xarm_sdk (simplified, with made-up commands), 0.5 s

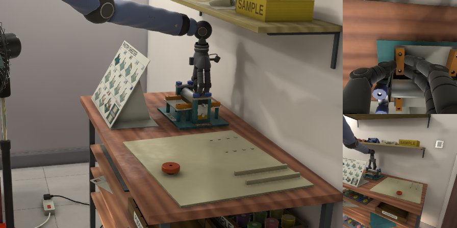R 989 -505 848, 0 0 -100, -66 -75 0, 13, tips 0 -18 176, 15 17 178, -15 18 178. Base. Camera -1007 -1558 1464, 82 49 -30, 52 -85 4
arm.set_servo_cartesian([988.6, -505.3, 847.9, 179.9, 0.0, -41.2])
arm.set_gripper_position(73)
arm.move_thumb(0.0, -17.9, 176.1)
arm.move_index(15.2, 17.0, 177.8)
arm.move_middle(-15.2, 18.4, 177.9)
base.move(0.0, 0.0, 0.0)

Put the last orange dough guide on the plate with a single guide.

arm.set_servo_cartesian([988.6, -505.3, 847.6, 179.9, -0.1, -41.2])
arm.set_gripper_position(128)
arm.move_thumb(0.0, -23.6, 176.4)
arm.move_index(15.2, 22.6, 178.0)
arm.move_middle(-15.2, 23.7, 178.0)
